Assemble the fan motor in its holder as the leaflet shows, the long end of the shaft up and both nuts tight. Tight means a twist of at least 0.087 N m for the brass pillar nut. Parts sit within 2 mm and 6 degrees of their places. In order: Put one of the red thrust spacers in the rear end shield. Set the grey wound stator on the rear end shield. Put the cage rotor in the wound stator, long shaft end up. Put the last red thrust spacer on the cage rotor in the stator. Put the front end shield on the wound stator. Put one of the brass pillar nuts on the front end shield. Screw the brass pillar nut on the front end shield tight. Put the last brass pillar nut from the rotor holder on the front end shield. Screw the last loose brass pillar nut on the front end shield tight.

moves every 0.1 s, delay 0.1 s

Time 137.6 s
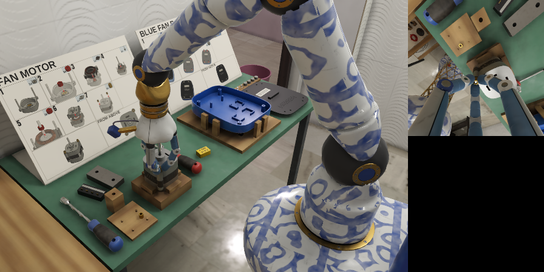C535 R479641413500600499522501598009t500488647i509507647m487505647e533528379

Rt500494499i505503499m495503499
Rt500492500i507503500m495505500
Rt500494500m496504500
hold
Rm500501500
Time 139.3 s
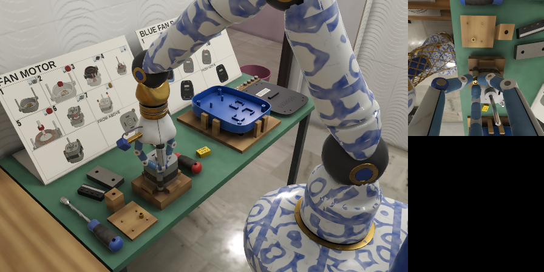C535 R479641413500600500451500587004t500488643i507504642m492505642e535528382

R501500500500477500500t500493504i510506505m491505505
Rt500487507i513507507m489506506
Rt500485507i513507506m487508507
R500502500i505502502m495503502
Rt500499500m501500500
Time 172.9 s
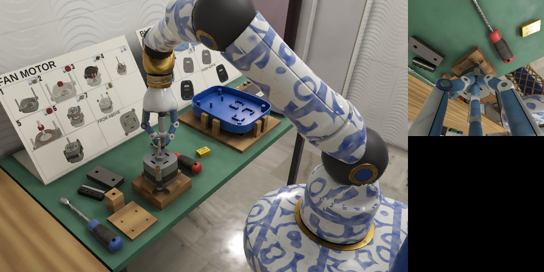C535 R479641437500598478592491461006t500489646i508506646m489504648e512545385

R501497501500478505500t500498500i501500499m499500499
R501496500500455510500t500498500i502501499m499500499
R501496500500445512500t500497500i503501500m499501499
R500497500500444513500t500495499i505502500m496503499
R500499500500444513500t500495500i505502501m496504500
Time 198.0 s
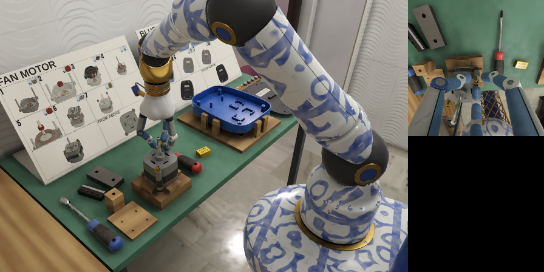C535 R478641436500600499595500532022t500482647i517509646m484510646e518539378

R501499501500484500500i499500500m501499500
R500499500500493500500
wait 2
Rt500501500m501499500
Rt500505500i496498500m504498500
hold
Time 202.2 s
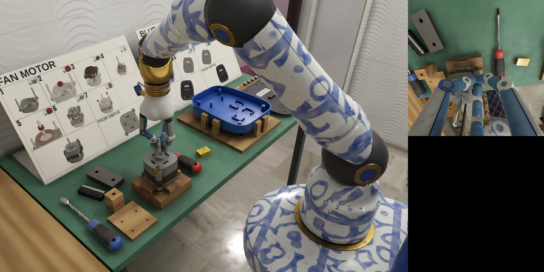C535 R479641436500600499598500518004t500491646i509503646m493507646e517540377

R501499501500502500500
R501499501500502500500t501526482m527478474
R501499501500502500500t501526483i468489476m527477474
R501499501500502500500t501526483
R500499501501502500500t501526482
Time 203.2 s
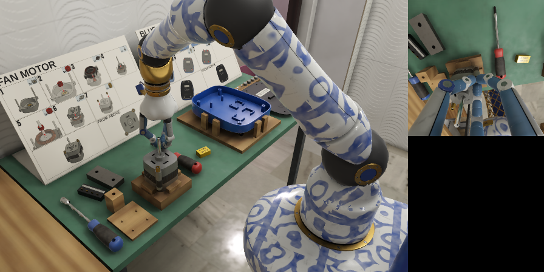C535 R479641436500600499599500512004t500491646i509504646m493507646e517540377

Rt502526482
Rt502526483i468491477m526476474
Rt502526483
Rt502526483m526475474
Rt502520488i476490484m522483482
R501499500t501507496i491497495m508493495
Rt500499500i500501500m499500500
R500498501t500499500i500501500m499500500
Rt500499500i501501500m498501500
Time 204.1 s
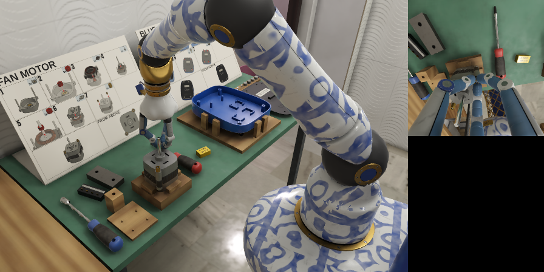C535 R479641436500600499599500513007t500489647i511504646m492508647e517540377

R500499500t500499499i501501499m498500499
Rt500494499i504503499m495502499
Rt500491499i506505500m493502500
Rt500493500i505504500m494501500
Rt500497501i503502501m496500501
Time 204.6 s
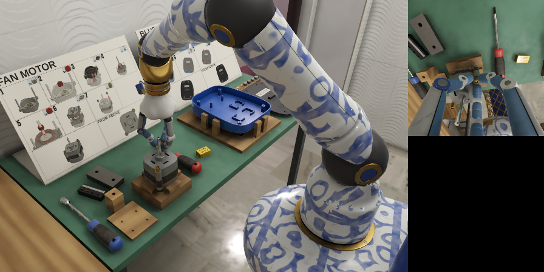C535 R479641436500600499599500513020t500482646i515508646m486510646e517540377

Ri501501501
R501498500
R501491500
R500482500
R500469500
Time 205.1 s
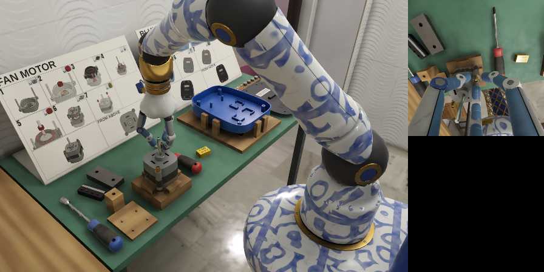C535 R479638436500600499599500513024t500480647i517510647m483510647e519538376

R501460499
R511459493
R522463487t500498500i502501500m498501500
R530466482t500492500i507504500m493504500
R533469480t500489500i509505500m491505500
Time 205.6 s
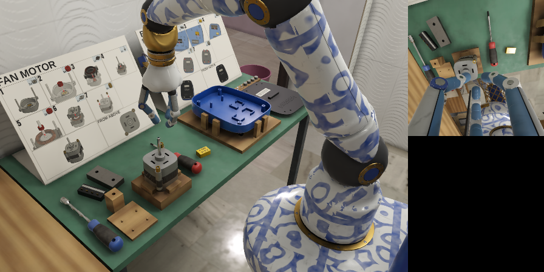C535 R485618432499600500599501513026t500479647i518510647m482510647e536527372

R533471479500500499500
R532473480i504503500
R525480484
R517488490e551498545
R509494495e524501524
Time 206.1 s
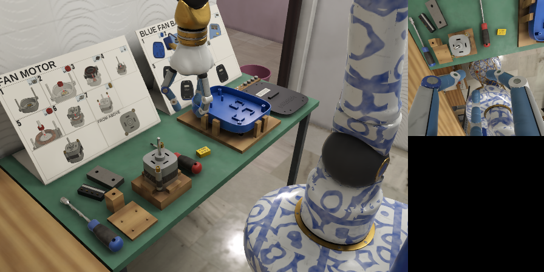C535 R501604423499600500599501513045t500469647i526515647m474515647e571519387

R503497498e506501506
hold
hold
hold
R500500499
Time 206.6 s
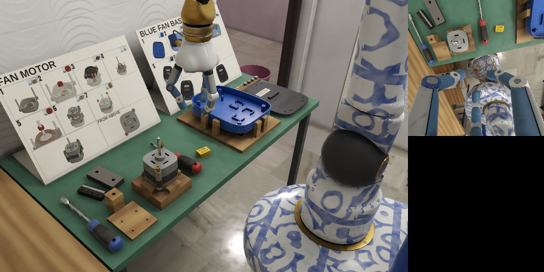C535 R502603422500600500599500512045t500469647i526515647m474515647e573519389

hold
hold
hold
hold
hold
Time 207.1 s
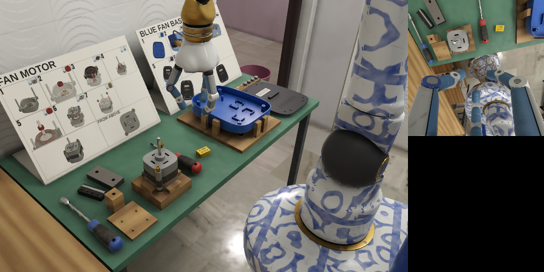C535 R502603422501600500599499513045t500469647i526515647m474515647e573519389

hold
hold
hold
hold
hold
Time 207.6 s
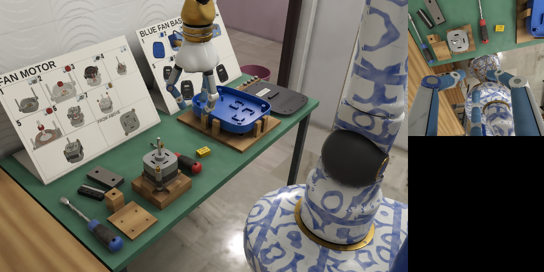C535 R502603422501600500599499513045t500469647i526515647m474515647e573519389

done
